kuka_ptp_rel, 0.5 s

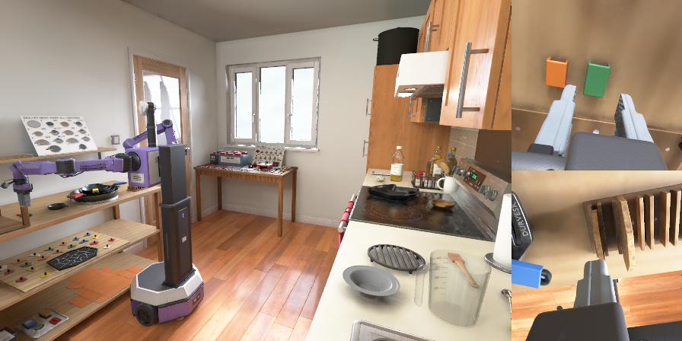R joints 150 34 41 124 -30 -73 83, 395 -136 165, 0 2 -100, -8 -100 -2, 0. L joints 98 70 76 69 -52 -103 -64, 527 546 78, -1 -1 -100, -100 8 1, 42. Torso joints 706. Base. Camera -1265 1535 574, 34 -92 -19, -94 -34 0

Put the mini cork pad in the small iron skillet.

R: PTP_REL {A1 -0.44, A2 0.48, A3 0.43, A4 0.12, A5 -0.47, A6 -0.40, A7 0.58}
L: PTP_REL {A1 0.09, A2 0.28, A3 -0.10, A4 0.24, A5 -0.05, A6 0.07, A7 -0.06}
